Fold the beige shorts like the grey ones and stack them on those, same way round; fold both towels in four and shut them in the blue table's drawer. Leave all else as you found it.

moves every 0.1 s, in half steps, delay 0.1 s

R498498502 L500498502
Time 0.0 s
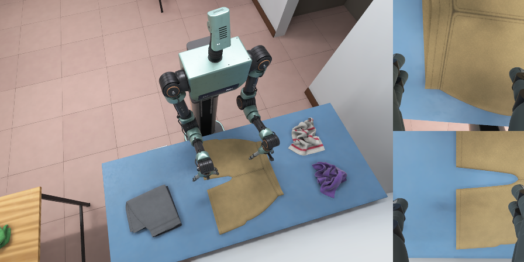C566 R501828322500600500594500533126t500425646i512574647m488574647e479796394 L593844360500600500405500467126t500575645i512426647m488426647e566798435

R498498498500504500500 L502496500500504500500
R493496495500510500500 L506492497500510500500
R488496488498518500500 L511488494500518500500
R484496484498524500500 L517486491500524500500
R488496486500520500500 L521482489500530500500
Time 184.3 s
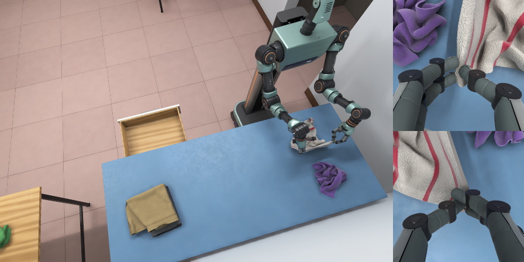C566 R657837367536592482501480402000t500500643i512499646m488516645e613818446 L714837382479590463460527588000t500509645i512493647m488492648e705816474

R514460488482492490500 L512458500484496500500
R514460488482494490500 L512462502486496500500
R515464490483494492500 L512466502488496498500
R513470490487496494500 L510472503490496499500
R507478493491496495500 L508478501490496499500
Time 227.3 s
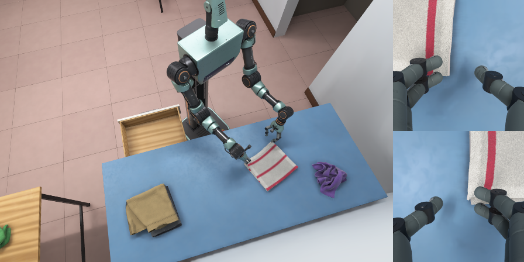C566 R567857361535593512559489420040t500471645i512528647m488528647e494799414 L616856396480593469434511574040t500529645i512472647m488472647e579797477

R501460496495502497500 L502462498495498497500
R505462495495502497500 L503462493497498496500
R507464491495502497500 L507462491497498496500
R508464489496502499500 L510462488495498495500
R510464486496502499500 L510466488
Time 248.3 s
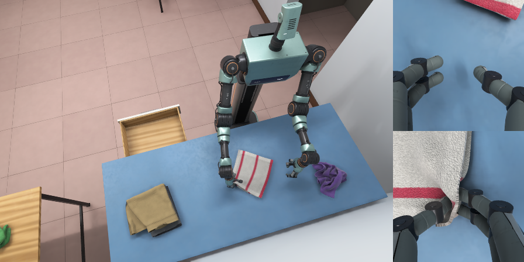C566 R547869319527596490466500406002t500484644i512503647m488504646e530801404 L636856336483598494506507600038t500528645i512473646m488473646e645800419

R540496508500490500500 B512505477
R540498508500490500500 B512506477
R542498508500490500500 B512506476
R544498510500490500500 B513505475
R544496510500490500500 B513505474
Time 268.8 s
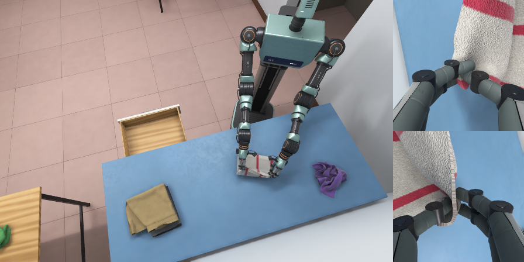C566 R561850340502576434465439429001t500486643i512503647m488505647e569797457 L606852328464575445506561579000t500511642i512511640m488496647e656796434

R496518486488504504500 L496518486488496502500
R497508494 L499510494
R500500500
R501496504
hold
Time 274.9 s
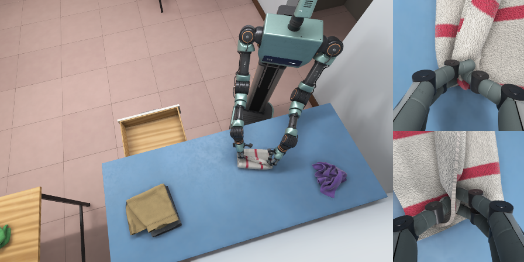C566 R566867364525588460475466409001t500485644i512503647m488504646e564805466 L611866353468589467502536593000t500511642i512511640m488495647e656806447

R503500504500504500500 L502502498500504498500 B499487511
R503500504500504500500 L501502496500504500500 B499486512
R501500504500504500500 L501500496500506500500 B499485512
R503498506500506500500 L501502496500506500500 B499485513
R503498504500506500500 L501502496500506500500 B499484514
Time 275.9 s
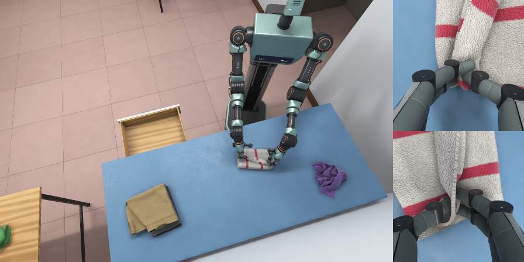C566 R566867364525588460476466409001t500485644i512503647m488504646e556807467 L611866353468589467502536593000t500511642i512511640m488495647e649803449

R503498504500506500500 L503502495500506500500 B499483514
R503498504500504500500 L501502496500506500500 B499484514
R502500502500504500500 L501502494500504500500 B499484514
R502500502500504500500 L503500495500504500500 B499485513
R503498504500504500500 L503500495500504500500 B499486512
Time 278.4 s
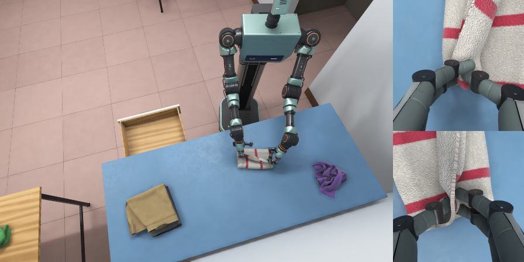C566 R566862365526589462479467408001t500485644i512503647m488504646e547808467 L611860354469590468500533594000t500511642i512511640m488496647e640799451

R500502514502494500500 L499502524502496500500
R500508512502494500500 L501510520502496500500
R499512510502494500500 L500516516504496499500
R499514508504496499500 L500518514
R499514506 L499518510504500499500
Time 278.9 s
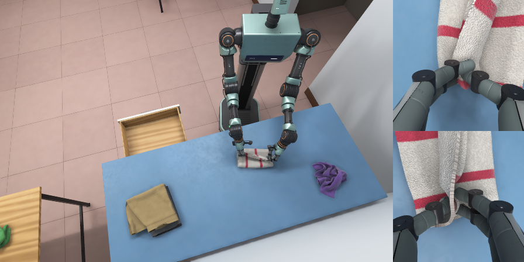C566 R566863368529589465484469406001t500485644i512503647m488504646e547809468 L611861359470590469496531595000t500511642i512511640m488496647e639803456

R499512504502498500500 L501514506
R499510504 L501510504
hold
R500502502
hold
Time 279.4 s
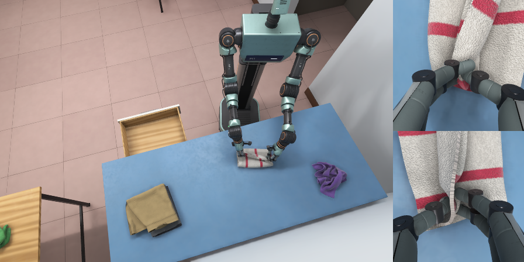C566 R566866368529590467485470406001t500485644i512503647m488504646e546809467 L611865360471591470496530595000t500511642i512511640m488496647e639802456

hold
R500498502502500500500t500524488i500478487m500481489 L500500502502500500500m500523487
R501498504t500514493i500490493m500492494 Lt500490495i500495501m500511493
R501498504504498501500t500494500i500514499m500515500 L500498502504502499500t500510501i500473506m500487499
R499500506504498501500t500480502i500531500m500525501 L501498504506502499500t500525503i500459506m500473500
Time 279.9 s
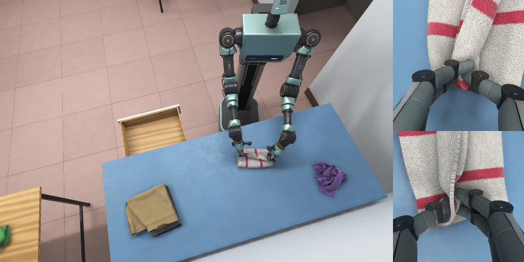C566 R566866368529590468485471405002t500485644i512503647m488504646e546808467 L611865360471591471496529596000t500511642i512510641m488495647e639802455

R501498504506498501500t500476502i500530500m500527501 L503498504506502499500t500528503i500461506m500474500
R501498504506498501500i500523500m500522501 L501498504506502499500t500525502i500466501m500475499
R501496504506498501500t500493500i500510499m500512500 L501498504506502497500t500517501i500480500m500488500
R501496506506498501500t500499500i500503500m500505500 L500496502506502497500t500503500i500493500m500496500
R501496506506498501500 Lt500496500i500501500
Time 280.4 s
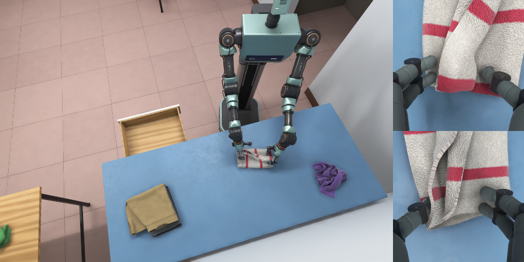C566 R566866369529592473487476404056t500462645i512536647m488535647e546807465 L611865361471593477498524597062t500542645i512463646m488463646e640800453

R501498506507498503500 L501496504506502499500t500494500
R501498506507498503500 L501498506506502499500i500502500
R501496504504498501500 L501496504506502499500t500498500
R501498506506498501500 L501498504506502497500
R501498506506498501500 L499496504506502497500
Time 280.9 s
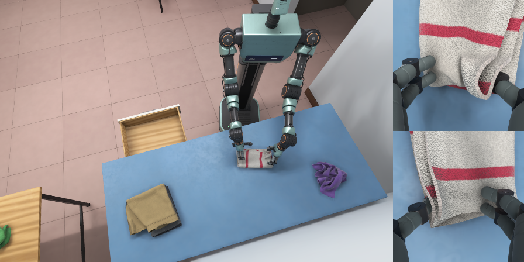C566 R566866370527594479489482402056t500463645i512536647m488536647e546805462 L611865361472594482500518598057t500538645i512464646m488464647e640796449

R501496504506498501500 L499496504506500499500
R501496504504498501500 L501496504506500499500
R499498506504498501500 L501498504
L500496502502502500500
hold
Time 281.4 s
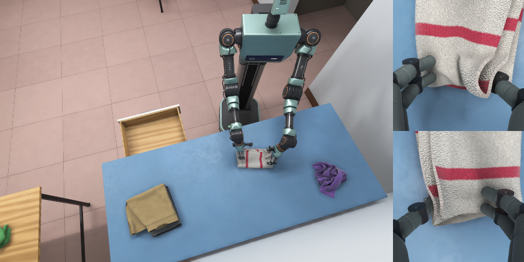C566 R566866371527595484491486401056t500463645i512536647m488536647e546804460 L611865361473595487501514599057t500537645i512464646m488464647e640793446

hold
hold
L501498504
hold
R500498502 L501500504
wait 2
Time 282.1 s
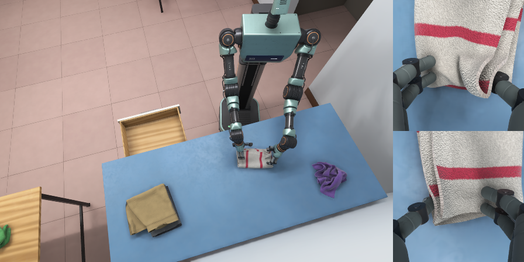C566 R566866371527595485491486401056t500463645i512536647m488536647e546803460 L611866361473595487502513599057t500537645i512464646m488464647e640793446

hold
R503496506t500502500i500498500m500498500 L501494508t500496500i500503500m500503500
R506494513t500510499i500492499m500492499 L504492516t500486498i500510499m500511499
R509492519500498500500t500504500i500497500m500497500 L507490523500498500500t500477494i500518497m500518496
R509492523t500511498i500491499m500491499 L508490527t500479494i500517497m500517496
R509494521t500497500i500502500m500502500 L507492531500498500500t500510502i500494501m500494501
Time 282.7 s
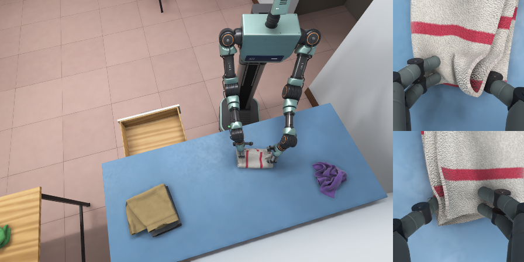C566 R566865373527595485491486401046t500469645i512531646m488531646e547805462 L611865363473596487501514599034t500524643i512473645m488473645e640796449

R505498520 L507496535
R502498514t500494501 L506498525
L502498512
hold
L500498502
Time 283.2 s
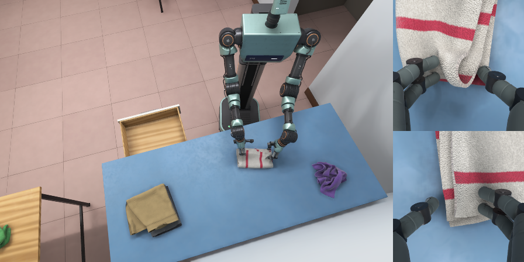C566 R568865377527595485492486401050t500466645i512533646m488533646e548807465 L613864370473595487500514599049t500534645i512468646m488468646e639803456

hold
hold
R501498504 L499498508
R501498506 L500500512
R499498508498500500500 L499500518498500502500
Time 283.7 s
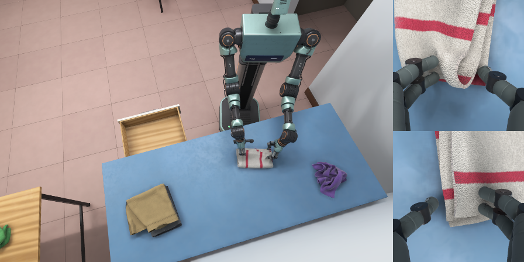C566 R568865377527595485492487401050t500466645i512533646m488533646e548807465 L613864370473596487500513599049t500534645i512467646m488468646e639803456

R499498508 L499502522
R499500510498500500500 L500502526498500502500
R501500508 L500502526498498502500
R501502508498502500500 L501502524
R501500506 L501502522498500502500
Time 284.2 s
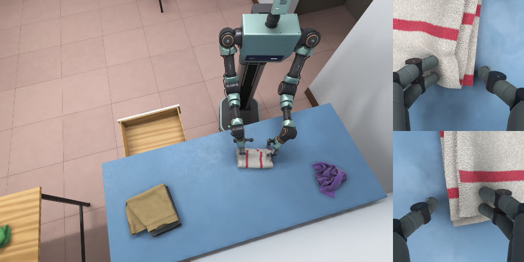C566 R568865378527595484492485401050t500466645i512533646m488533646e549808468 L612865376472595486499515599050t500534645i512467646m488468646e639807463

R501500506500500500500 L501502518
L500500516
R501500504
hold
hold
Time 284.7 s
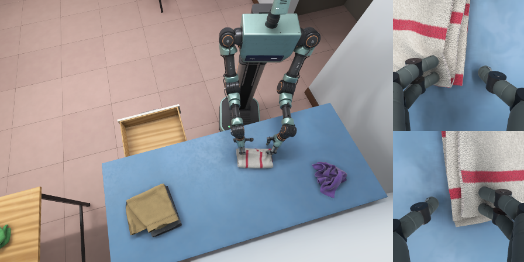C566 R568866379526595483492485401050t500466645i512533646m488533646e549809469 L613865379471595485499515599050t500534645i512467646m488468646e639810467

L500498502
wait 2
R500498500498500500500 L500500498
R502500498496502499500 L499502494498500500500
R502504498494502499500 L501502492494498501500
R502508498493502497500 L501504492492498501500
R502508498494502499500 L499508494492498501500
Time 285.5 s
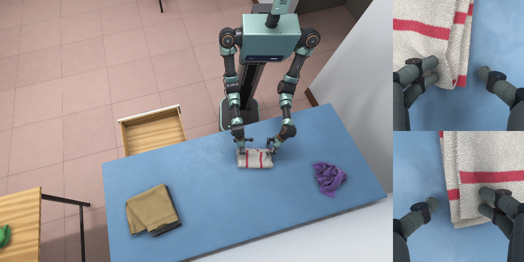C566 R568867378527594480490482402050t500466645i512533646m488533646e549810470 L613866377471594483499518598050t500534645i512467646m488468646e639810467

R502510500494502499500 L499512496494498501500
R502510500494502499500 L500514500496498501500
R500512502 L500514500496498501500
R500510502496500501500 L500512500
R500508502m500500501 L500508502498500500500
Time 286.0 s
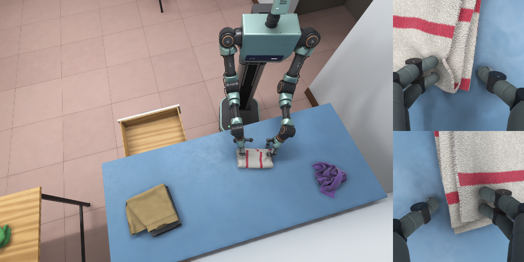C566 R568870378528593476489478403050t500466645i512533646m488533646e549811472 L612869376470593478497522597049t500534645i512467646m488468646e639810468

L500508502498500500500
hold
Lm500499501
hold
R500508500t500503500i500496500m500496500 Lt500497501i500504501m500503501
R500508498t500504500m500495500 L500508500t500496500i500504500m500505500
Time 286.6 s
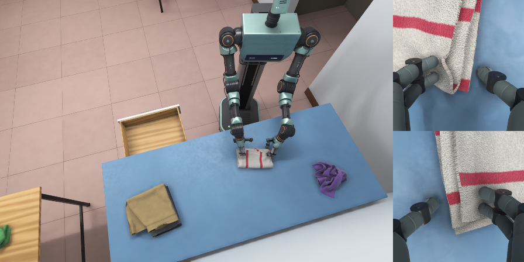C566 R568870378528593475489477403050t500466645i512533646m488533647e549811471 L612870376470593477497523597049t500534645i512467646m488467647e639810468

Ri500496501m500495500 L499510496t500496500i500505500m500506500
R499508496t500504501i500496501m500495500 L501508496t500495500i500505500m500506500
Rt500504501i500495500m500495500 L502508498i500505500m500506500
R500508498t500504501i500494500m500495500 L502508498t500496501i500505500m500506500
R500508498t500505500i500494500m500495500 L500506498t500496501i500505500m500506500
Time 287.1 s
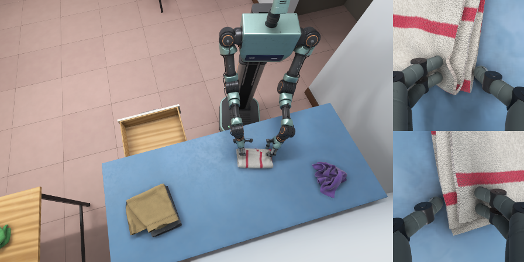C566 R568870377527593474489477403038t500472645i512526647m488528647e549810471 L612870375470593477497524597037t500527645i512474647m488473647e639810467

R499508496t500505500i500494500m500495500 L500506498t500496500i500505500m500506500
Rt500505500i500494500m500495500 L500506498t500495500i500505500m500506500
R500506498t500505500i500494499m500496500 L502506498t500495500i500505500m500506500
R500506498t500505500i500494500m500496501 L502506498t500495500i500505500m500506500
R500506498t500505500i500494500 Lt500494500i500506500m500506500
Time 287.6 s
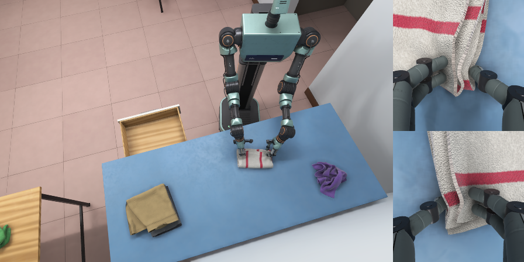C566 R568870375527593474489476404025t500479646i512519647m488523646e548810469 L612870373470592476497524597026t500522646i512480647m488478647e639809466

Rt500506500i500494500m500496501 L502508500t500494500i500506500
R500508498502500500500t500506499i500493499m500496500 L502508498t500493500i500506500m500501500
R500508498t500507499i500492499m500496500 L502508498t500493499i500507499
R498508498t500502499i500492499m500501500 L502508498t500498499i500507499
R498508498i500492499 L502508498i500508499
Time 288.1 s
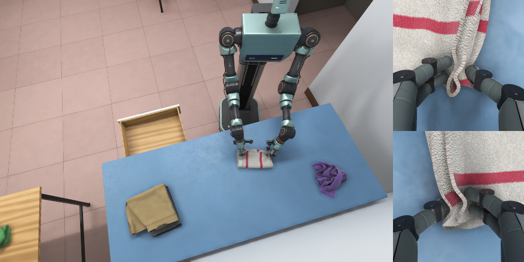C566 R568870374527592473489476404018t500482646i512515648m488520646e548809468 L612870372470592476497524597018t500518647i512484648m488480646e640809465

R497508496t500508497i500493497m500498500 L502508498
R497508496t500520492i500486493m500490497 L502508498t500495499i500503499
Rt500529486i500479489m500483494 L502508498t500484494i500510495m500507498
Rt500527485i500479489m500482493 Lt500474488i500518491m500515495
Ri500479490m500483494 Lt500469483i500523488m500520492
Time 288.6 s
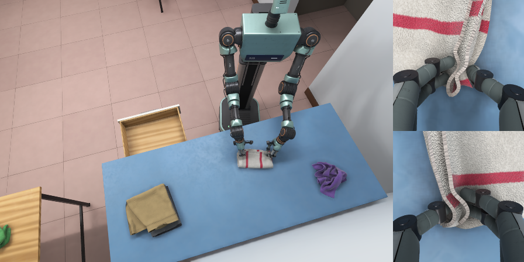C566 R568870373528592474489476404006t500490643i512510646m488515644e548808467 L612870371470592476497524597013t500515646i512489647m488483645e640808463

Rt500522487 Lt500474485i500521490m500519493
Lt500477487
hold
hold
hold
R497500505 L503500506
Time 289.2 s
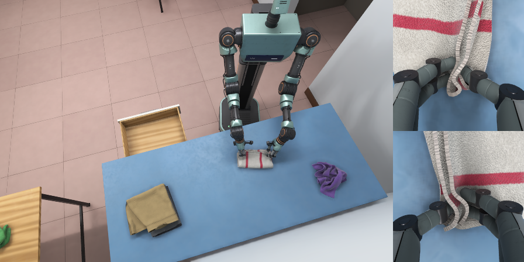C566 R568870373528592474489476404005t500490643i512510646m488514644e548808467 L612870371470592476497524597005t500510643i512490646m488486644e640808463

R497492505504500499500 L503492506504500499500
R498484502 L503484504506502499500
R498474500504500499500 L502472500i500521490
R498466498506498499500 L502464498504502501500t500478487
R497460496506498497500 L501460496504502501500
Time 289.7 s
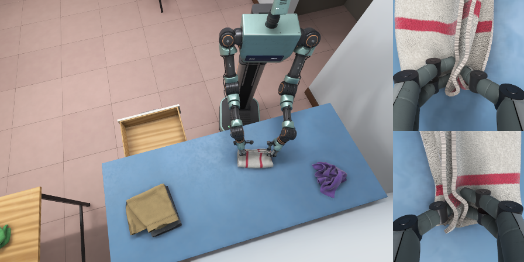C566 R568866373528593476489478403004t500490643i512510646m488511644e548808467 L612866371470593479497522598004t500509643i512490646m488487644e640808463

R497458494504498497500t500523487 L501460494504502501500
R499460490504498497500 L501460490504500501500
R499464490 L501464490504500501500
R498468488504500499500i500478490 L500466488504502501500
R499474492 L501476492
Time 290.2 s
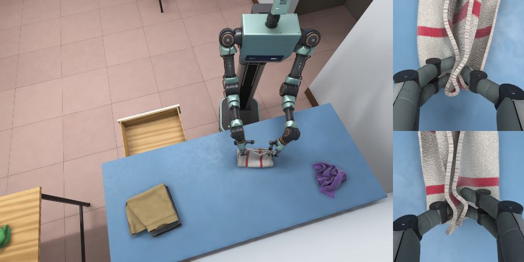C566 R568857370531593480490482402003t500490643i512510646m488511643e547805462 L612857368468593483498518598004t500509643i512490646m488487644e640805458

R499478492502500498500 L501480494
R498488498i500478489m500487495 L502490498500500502500
hold
hold
hold
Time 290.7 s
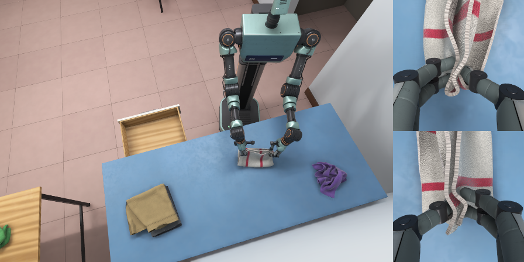C566 R568854369532593481490484402003t500490644i512510646m488511644e546803460 L612854367467593484498517599004t500509643i512490646m488487644e641803456

hold
R499504504 L501504506
R499512508498500502500 L501510510498500498500
R500522514 L502520514
R500528516496500503500 L500526516496500499500
R500532516494500503500 L502534516496498499500
R500534516494502503500 L502536516495498497500
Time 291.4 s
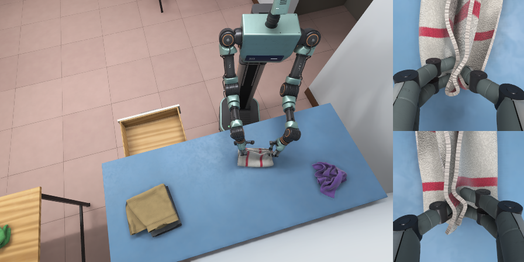C566 R568858370531593480490482402003t500490644i512510646m488511644e547805462 L612858369468593482498518598004t500509643i512490646m488487644e640805458

R500534514498502502500 L502534516
R500532512501500504500m500487494 L500532514499500496500
R499526510 L501526510
R499520508 L501520508
R499510506498500502500
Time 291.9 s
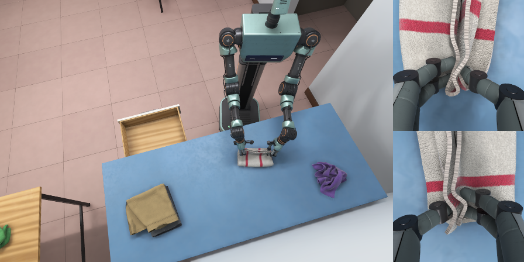C566 R568866373528593478490481402003t500490644i512510646m488511644e548807466 L612866372470594481498519598004t500509643i512490646m488487644e639807462

R499504504
L500500502
hold
hold
R499500504t500523487 L501500504t500479488
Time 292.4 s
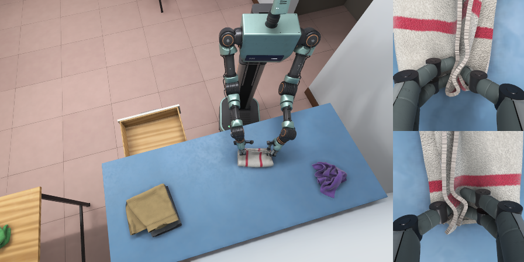C566 R568868374528593478490480403003t500490644i512510646m488511644e548808466 L612868372470593480498520598004t500509643i512490646m488487644e639807462

R499498506502500500500t500513493i500489494m500495498 L501498506t500489494i500511495m500507497
R499498508t500492500i500509500m500511502 L501498508t500509501i500491500m500491501
R499498508t500477502i500522501m500522503 L501498508502502500500t500524502i500478501m500480502
R501500508t500475502i500524501m500523503 L501500508t500526502i500476501m500479502
R501498508502500500500t500481501m500520501 L499498508t500520501i500482500m500482501
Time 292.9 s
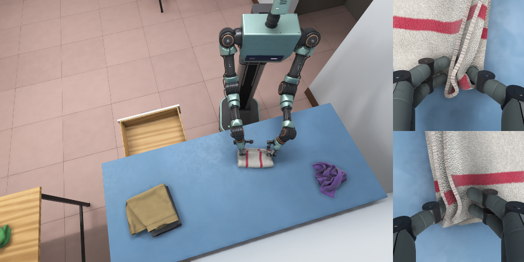C566 R568868375528594479490481402039t500472645i512527647m488528647e548808467 L612868373470594482498519598040t500529645i512473647m488472646e640808463

R501496508t500493500i500508500m500514500 L499496508t500507500i500493500m500493500
R501496508i500502500 L499496508502500500500t500501500m500499500
R501496508500498500500m500502500 L501496508t500498500
R501496508502498500500m500496500 L501496508
R501496508m500494500 L499498508
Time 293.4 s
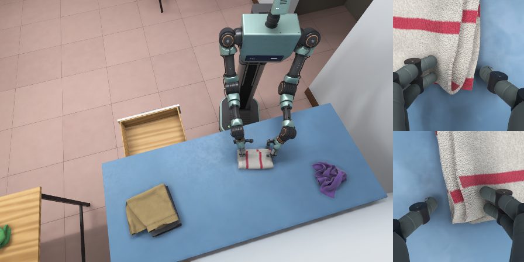C566 R568867376528594480490482402056t500464645i512534647m488540647e548809468 L612867375471594483498518598053t500536645i512466647m488465646e639808464

R501498508 L499498508502500500500
R501498508 L499498508
R501498508502500500500 L501496506
L501498506
L501498504500502500500
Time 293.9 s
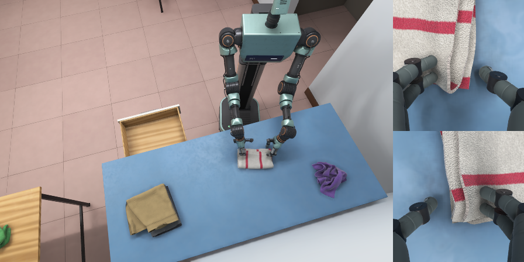C566 R568867378528594481490483402053t500464645i512534647m488535647e549809469 L612867376471594483498517599053t500535645i512466647m488465647e639809465

hold
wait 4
L500496500
hold
hold
hold
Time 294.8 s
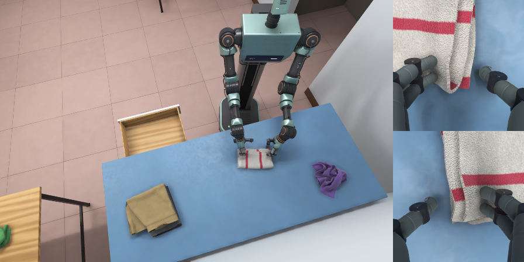C566 R569867378528594481491483402053t500464645i512534647m488535647e549809469 L612867376470594484499517599053t500535645i512466647m488465647e639809465

R501486504504498501500 L501486504504500499500
R501474506508498503500 L499476506508502497500
R501470506510496503500 L499470506512504496500
R501472508512496502500 L497472508514504496500
R501476510517496504500 L497474510515504494500
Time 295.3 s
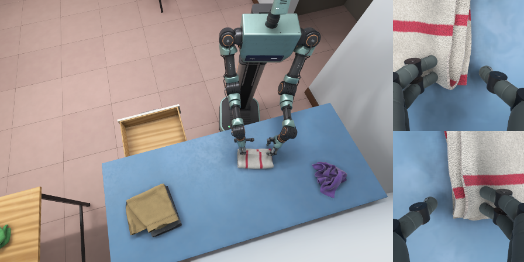C566 R568863379527596487493489401053t500464645i512534647m488535647e549808467 L612863377472595490501511599053t500535645i512466647m488466647e639807463

R502476512519496505500 L496478513517504493500
R503478518519496505500 L496480517517504493500
R503480520517496506500 L497480519517504493500
R502486514510496503500 L498486514511504494500
hold
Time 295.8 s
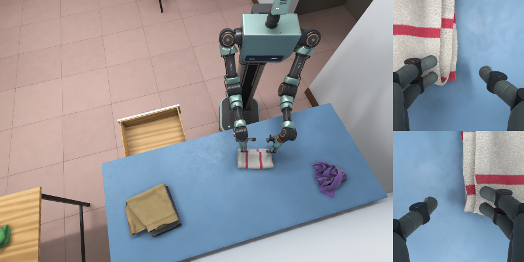C566 R569858383523597503496504400053t500464645i512534647m488535647e550803461 L611858381477597505505496600053t500535645i512466647m488466647e637803457

L501498504
hold
R500498502 B501500500
B507500500
B520500500
B534499500
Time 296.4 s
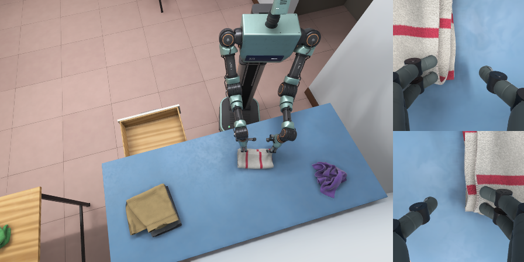C566 R569857381523597503497504400053t500464645i512534647m488535647e550803457 L611857379478597506505496600053t500535645i512466647m488466647e636802453

B545499500
B552499500
B552500500
B549500500
B540500501
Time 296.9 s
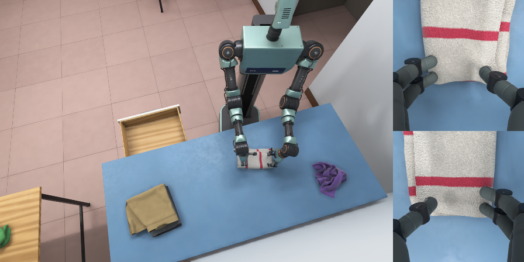C566 R567859354523597504497505400053t500464645i512534647m488535647e549803432 L610859352478597506505495600053t500535645i512466647m488466647e635802428

B529499501
B514499500
hold
hold
hold
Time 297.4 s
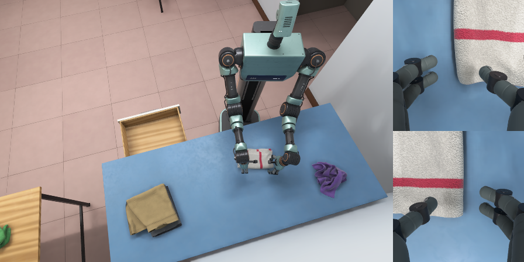C566 R567858347523597504497505400053t500464645i512534647m488535647e549803425 L610858345478597506505495600053t500535645i512466647m488466647e634803421

hold
hold
hold
hold
hold
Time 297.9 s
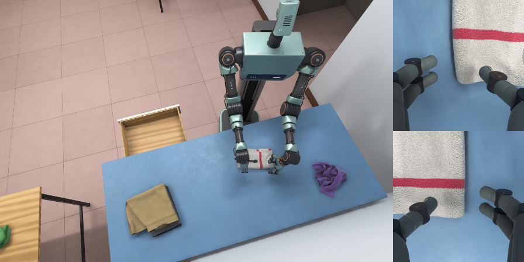C566 R567858347523597504497505400053t500464645i512534647m488535647e548803424 L610858345478597506505495600053t500535645i512466647m488466647e635802421

hold
hold
R500504502 L500504502
R500510502502500502500 L501510504502500500500
R501518504504500501500 L503518508504502497500
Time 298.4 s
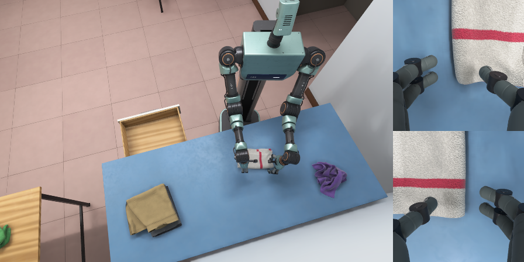C566 R567859347522597505497505400053t500464645i512534647m488535647e548803424 L610859345478597507505494600053t500535645i512466647m488466647e635802421

R503522504506498501500 L503522508506502497500
R501526504506498501500 L501528508506502497500
R501528504506498501500 L501530506506500499500
R500528502504500501500 L501530506504500499500
R500526502 L501526504504500499500
